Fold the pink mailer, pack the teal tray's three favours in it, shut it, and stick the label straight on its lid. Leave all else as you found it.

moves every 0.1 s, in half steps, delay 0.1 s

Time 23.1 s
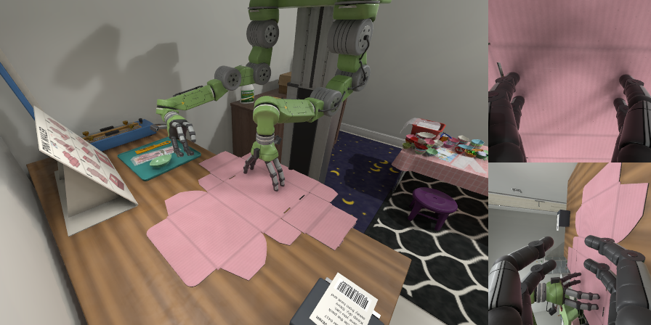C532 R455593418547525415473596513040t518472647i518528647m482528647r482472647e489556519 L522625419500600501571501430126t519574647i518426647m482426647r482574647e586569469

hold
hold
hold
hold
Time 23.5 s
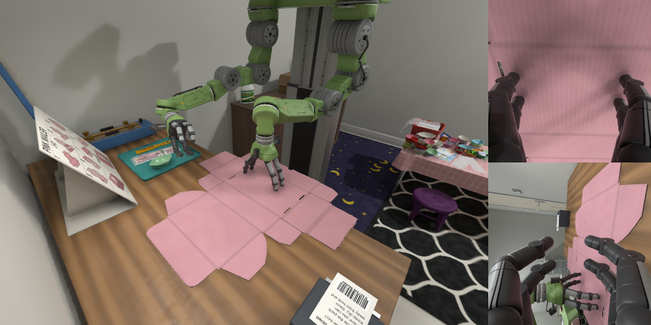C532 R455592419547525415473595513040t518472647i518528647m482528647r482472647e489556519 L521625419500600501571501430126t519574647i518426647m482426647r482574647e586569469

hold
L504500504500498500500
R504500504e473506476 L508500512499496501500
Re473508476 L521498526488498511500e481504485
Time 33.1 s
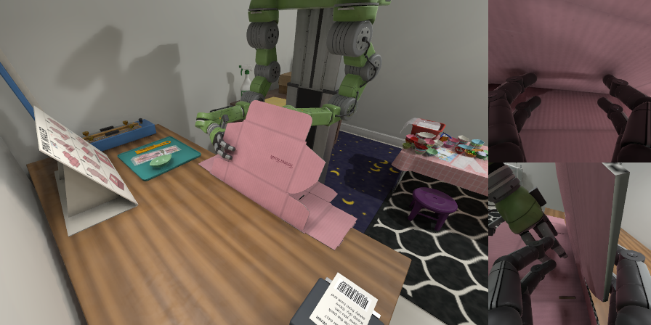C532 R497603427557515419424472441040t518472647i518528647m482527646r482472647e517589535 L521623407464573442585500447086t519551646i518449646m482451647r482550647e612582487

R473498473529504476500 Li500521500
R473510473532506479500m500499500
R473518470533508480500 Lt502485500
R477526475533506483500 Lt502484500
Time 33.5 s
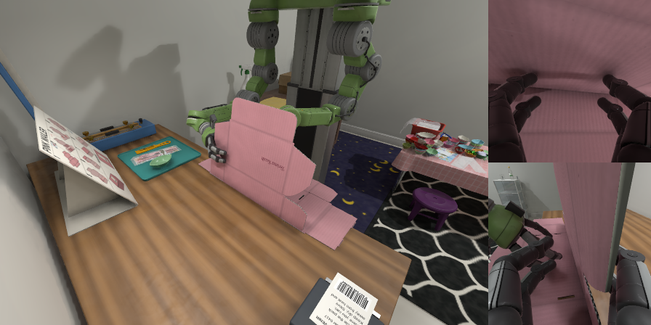C532 R491602421558521422420500440040t518472647i518528647m482527646r482472647e510586528 L521623407464573442585500447085t519551646i518450646m482451647r482550647e612582487

R482532481535504487500 Li500521501
R486542488534500490500m500499500
R489548494536496492500
R479546516536494495500
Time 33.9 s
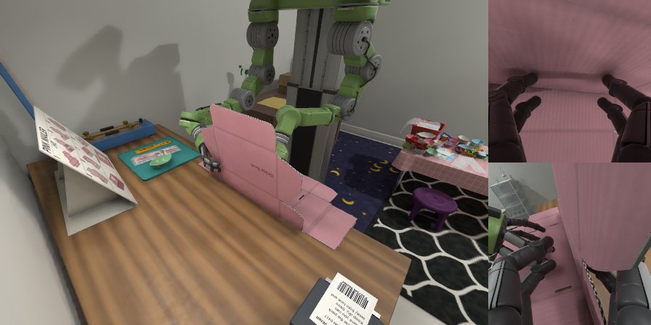C532 R486609417560533427420523445040t518472647i518528647m482527646r482472647e504582521 L521623407463573442585501447083t519550647i518450647m482451647r482550647e612582487

R464540538530494497500m500499500 Lt501485500
R467524552520496498500
R482498557508498500500t500501500m500498500
R510484550i500499500 Lt502487500
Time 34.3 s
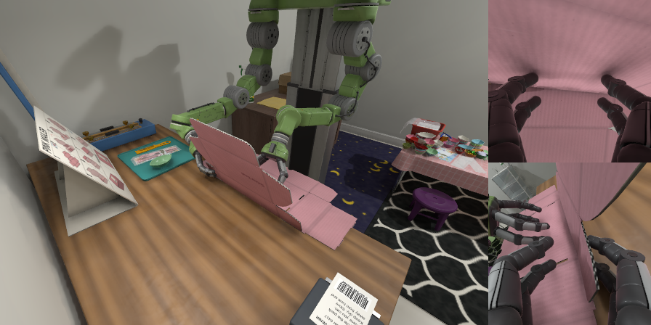C532 R480617424564544437423538448041t518472647i518528647m482528647r482472647e498578518 L521623407463573443585501447081t518548647i518451647m482451647r482550647e612582487

R540478532500500503500t500502500i500499500m500498500r500501500 Li500519500
R558484507501502507500t500506500m500499500r500505500 Lt502488500
R562490484505506514500i500498499m500501500r500506500 Lt502489500i500518500
R557502467510510520500t500506500m500501500
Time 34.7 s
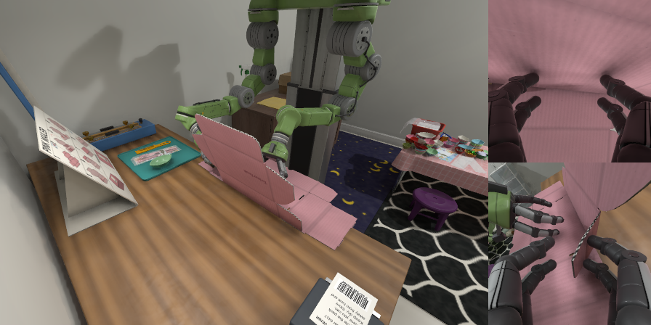C532 R487613430561548437421535450039t518476647i518531647m482527647r482475647e508580526 L521623407463573442585501447080t518548647i518451647m482451647r482550647e612582487

R550512457514516525500t500506500r500506500 L511542503
R539518451516518526500t500501500i500499500r500505500 Lt502490500i500517500
R531522448517516528500t500498500r500505500
R521532446517514530500i500501500r500505500 Lt502491500
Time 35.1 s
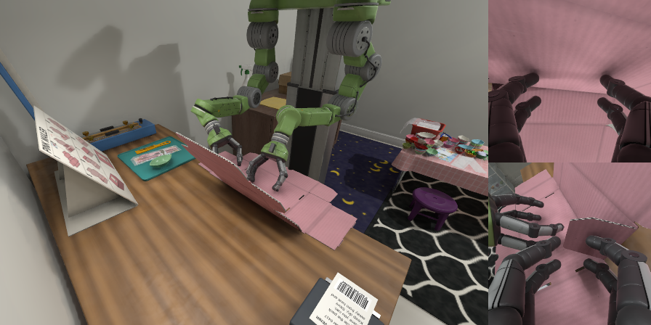C532 R495614422546562437412526461032t518481647i518529646m482528647r482480647e514581526 L521623407463573442585501447080t518548647i518451647m482451647r482550647e612582487

R515538445516512532500r500505500
R510530461512508525500r500505500 Li500516500
Rt500507498i500492499m500491498r500507497 Lt502492500
R501506499500502503500t500518493i500475492m500476491r500522489
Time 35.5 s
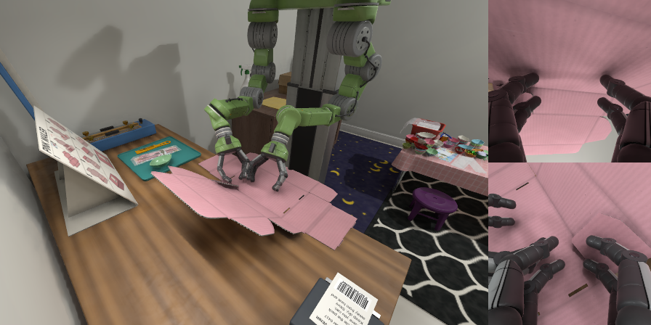C532 R498621412527577442405512471036t518478647i518530646m482527647r482486647e516580520 L521623407463573442585501447080t518548647i518451647m482451647r482550647e612582487

Rt500529486i500460482m500461481r500535477 Lt503493500i500516500
Rt500529483i500458476m500460476r500537473
R501504499t500520489i500473485m500467481r500530479 Lt503494500i500515500
Rt500513494i500482492m500476488r500521487
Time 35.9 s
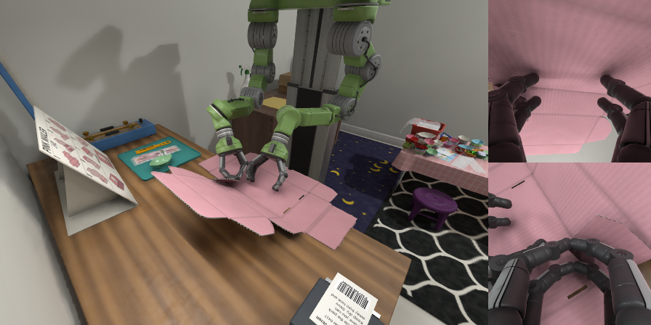C532 R497621412526577442405511472000t518497640i518506639m482510641r482501639e516580520 L521623407463573442585501447080t518548647i518452647m482451647r482550647e612582487

Rt500489506i500512508m500508505r500486507
R501504499t500490505i500508506m500506504r500485506 L511542503t503495500i500514500
Rt500491504i500507505
Ri500502502m500502502r500493502
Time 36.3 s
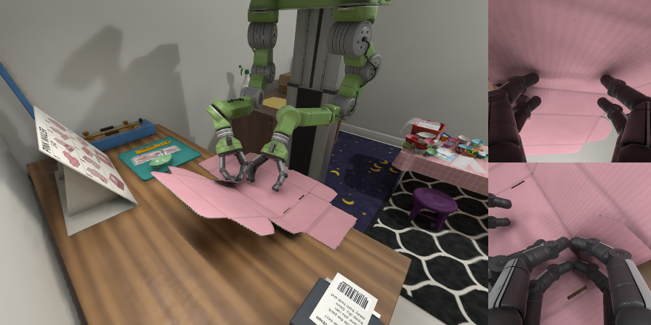C532 R497621412526577442405511472005t518490645i518511644m482513645r482493644e516580520 L521623407463573442585501447080t519548646i518452646m482451647r482550647e612582487

R500504500t500500501m500500502 Lt502495501i500513501
Rt500501499i500499499m500500499r500502499 L511544503t502496501
Rt500514493i500481491m500483491r500520490
R500496506500498497500t500516492i500478489m500479489r500524488 Li500512501
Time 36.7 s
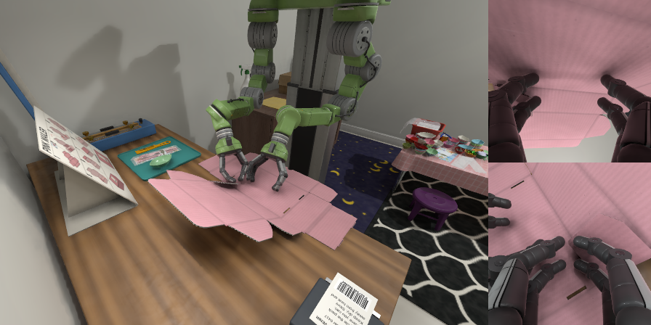C532 R497621411526577442405511472010t518487646i518513646m482513646r482487646e516580520 L521623407463573442585501447080t519548646i518452646m482451647r482550647e612582487

R495476527492494485500t500508497i500488495m500488495r500513495 L513544502
R487460545486488475500t500494502i500506502m500504502r500494502 Lt502496501i500511501
R476462551481484471500t500488503i500513504m500511504r500486504 Lt503497501
R467472549483482470500i500513504m500511504 Li500511501
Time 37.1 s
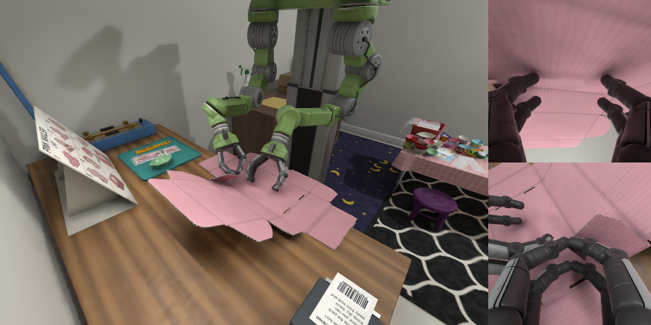C532 R496615418538569438408519465000t518491644i518507643m482508643r482493644e514580525 L521623407463573442585501447080t518548647i518452646m482451647r482550647e612582487

R455482546483480470500t500489502i500515503m500513503r500485503 Lt503498501
R453490543483480475500t500496501i500507501m500506501r500493501 Li500510501
R467496535483480494500t500494500i500507500m500507500r500493500
R487500528487482512500t500497500i500503500m500504500r500497500 Lt502499501i500509501
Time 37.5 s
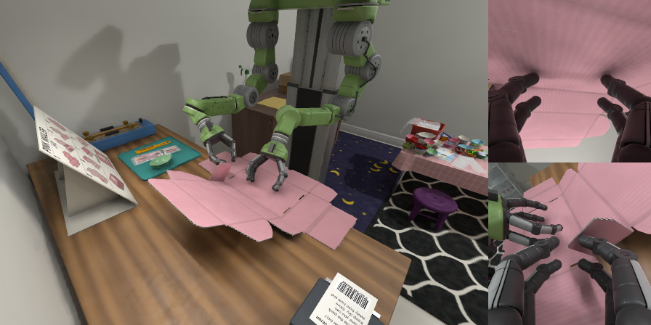C532 R488610427556553436417529452026t518479647i518521647m482521647r482479647e508579526 L521623407463573442585501447080t518548647i518452646m482451647r482550647e612582487

R502500520488482525500t500497500i500503500r500497500
R508502517486482529500
R512504516484482530500 Lt503500501i500508502
R511504515486484532500t500499500i500501500m500501500r500499500 L516540499506502495500t503503500i500505502m500497500r500503500
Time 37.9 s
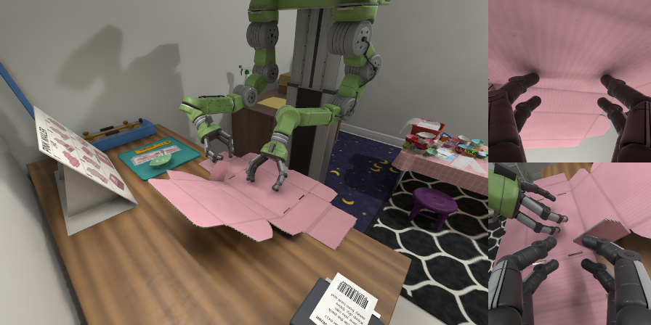C532 R487609432556555438422512439032t518476647i518524647m482524647r482476647e509580528 L521623408464573442585501447080t518548647i518452646m482451647r482550647e612582487

R511504515487484531500 L523530493516504488500t503511500i500498503m500491500r500509500
R512502516487482531500t500499500i500501500m500501500r500499500 L529522487525508480500t503521499i500490502m500486500r500514500
R512502516486482529500t500499500 L528522486529510476500t503528498i500483501m500483500r500517500
R513500518484484530500t500499500i500501500m500501500r500499500 L522522485529510476500t501522497i500480499m500483500r500516500
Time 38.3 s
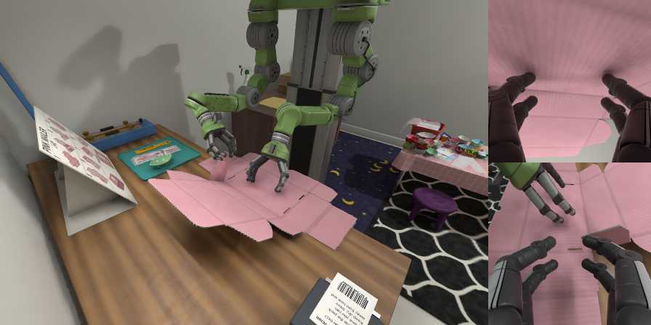C532 R488610436550561439430488430034t518475647i518525647m482525647r482475647e513582531 L523623406467580450584500445096t520556648i518444648m482443647r482558647e608581485

R513500520484484530500 L516522488530510473500t498509500i500482498
R512502522484482530500t500499500i500501500m500501500r500499500 L512520489530512473500t497502501i500487497
R510504520486482532500 L508514488528512474500r500501500
R509502519486484532500t500499500i500501500m500501500r500499500 L509514486528512474500t498497501
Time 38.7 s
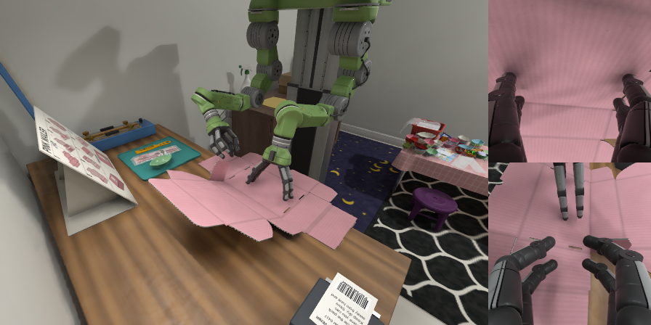C532 R490610439543565438445465425036t518474647i518526647m482526647r482474647e518584536 L526625402479593471580500440126t520577646i518420646m482426647r482574647e597577476

R512502519486484529500 L511512485531512474500t499496501i500503501
R515504519486482529500t500499500i500501500m500501500r500499500 L512512484529510476500i500506502
R518504519487482531500 L511518485525510480500t499497500i500508502
R522504518490484531500 L509522492519508485500t499498500i500507501
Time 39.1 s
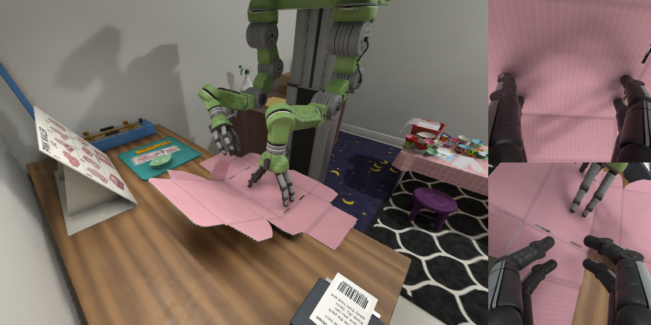C532 R492610443536568436465446423038t518473647i518527647m482527647r482473647e523586541 L526626399495600492575499434126t519574647i518419645m482426647r482574647e585571463

R527504521494484532500 L510522499512504492500i500509500
R532506520497484532500i500501500m500501500 Li500509500m500503501
R536506519498484534500 Li500507500m500504501
R542506519500484533500 Li500504501m500505501
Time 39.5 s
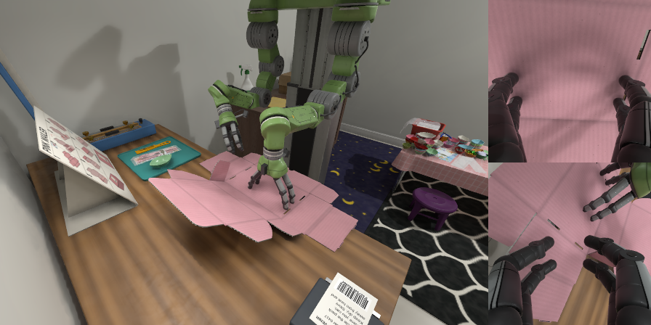C532 R496610447526572436488437423039t518472647i518527647m482527647r482473647e528587547 L527626397501600500573499432126t518573646i518426645m482423646r482573647e580568457

R546506520503486533500e504512510 Lt500500501i500503502m500506502e480502475
R549506521504486534500 Lr500501500
R549506521505486536500 Li500503503m500507503
R549506521505486536500 Li500502503
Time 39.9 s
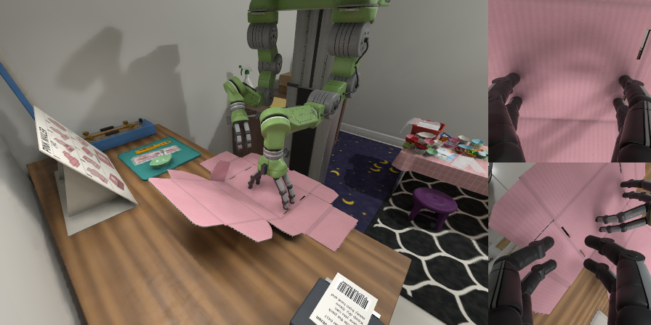C532 R505610451514579440512438422039t518472647i518528647m482528647r482473647e533589555 L527626397501600500573499432126t518573647i518427645m482423645r482573647e580568457

R551508521504486534500 Lm500507503
R551508521504486534500 Lt500501500m500507503r500502499
R550508519505486536500 L508522506
R551508521507486534500 Lt500502499
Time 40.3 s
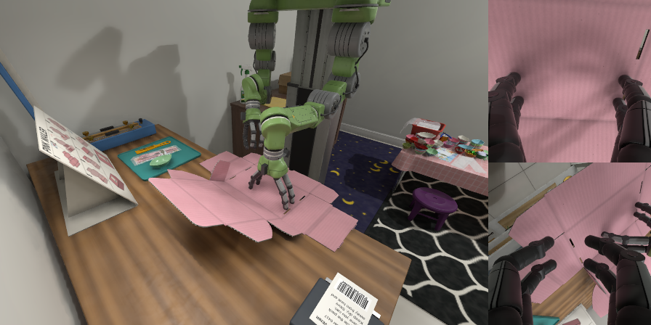C532 R516611456497583444538449423040t518472647i518528647m482528647r482473647e531589565 L527626397501600501573500432126t518573647i518427647m482425646r482573647e580568457

R551510521507486534500 Li500501501m500506502
R553516519506484533500
R556532517506484530500 Lm500506502
R557552512506484527500 Li500500501
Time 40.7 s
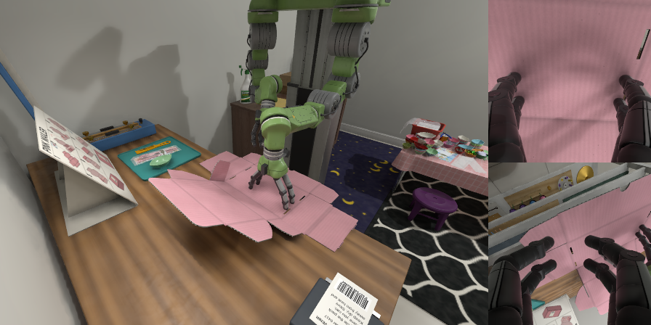C532 R524613460483583446555463425040t518472647i518528647m482528647r482473647e526588567 L527626397501600501573500432126t518573647i518427647m482426646r482574647e580568457

R561574507507484523500 Li500499500
R562588503509484522500 Lt500502499
R559592500509486519500
R547588495506488516500 Li500499499
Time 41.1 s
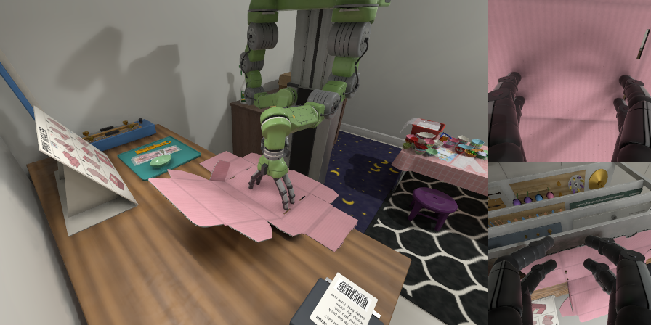C532 R536627461474581448569478431040t518472647i518528647m482528647r482473647e521591564 L527626397501600501573500432126t518574647i518427648m482426647r482574647e580568457

R520576487505492509500
R494558478503496503500 Li500499499
R474532469
R472512469
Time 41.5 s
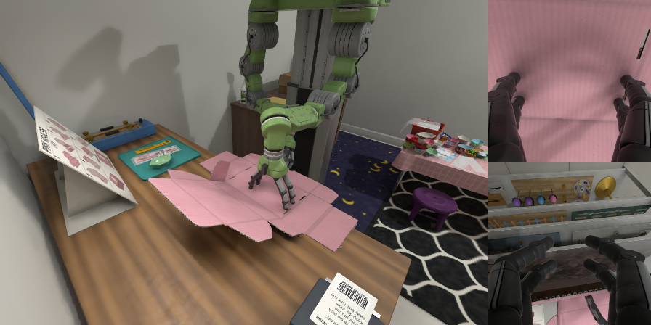C532 R540642458470581450574487434040t518472647i518528647m482528647r482473647e523594559 L527626397501600501573500432126t518575646i518427647m482426646r482574646e580568457

R484502482
hold
Lt500500501
R503502500 Lm500506503
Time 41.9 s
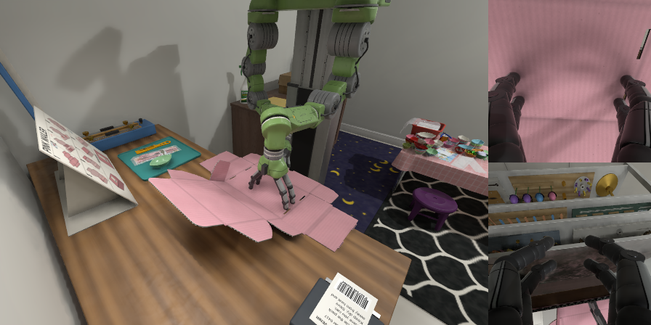C532 R536644454470581449574486435040t518472647i518528647m482528647r482473647e525594558 L527626397501600501573500432126t518575646i518427647m482426646r482574646e580568457

Li500498500
Lt500499500i500498499
R504502502
Lm500506502
hold
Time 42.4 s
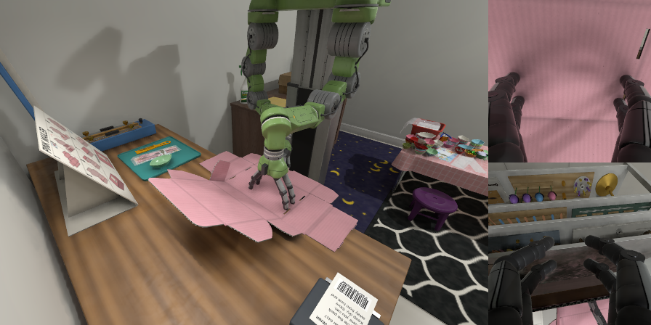C532 R536644454470581449574486435040t518472647i518528647m482528647r482473647e525594558 L527626397501600501573500432126t518574647i518426646m482426647r482574646e580568457

R504502502
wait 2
L508526506
L508532506
L508536506i500499500m500507502
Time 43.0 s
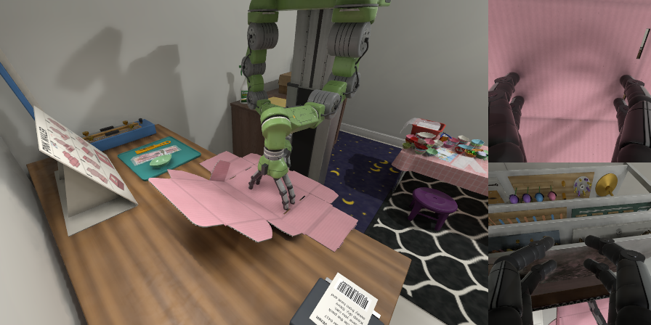C532 R537643454470581449574486435040t518472647i518528647m482528647r482473647e525594558 L527626397500600500573500431126t519574646i518426646m482425646r482574646e580568457

L508538506
L508540506
hold
hold
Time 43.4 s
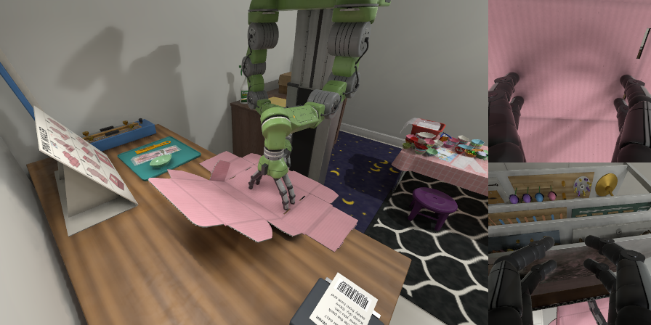C532 R537643454470581449574486435040t518472647i518528647m482528647r482473647e525594558 L527627397500600500573500431126t519574646i518426646m482425646r482574646e580568457

R504476496 L510540508m500508503
R509448495501502499500 Lt499498500r500501500
R507438493501504499500 Lt499498501i500499501
R502438490 Lm500508504
